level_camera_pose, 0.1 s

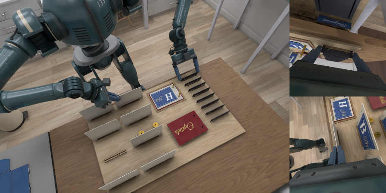R -174 602 344, 51 83 24, 42 0 -91, 3. L 180 670 511, 30 70 -64, 91 0 42, 99. Base. Camera 700, -7 86 50, 100 8 0
R457650336551583524542500409003 L545667378530570436591500542099 B500500500

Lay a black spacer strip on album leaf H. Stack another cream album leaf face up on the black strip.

R457648336551583523542500409000 L545665378530570436591500542094
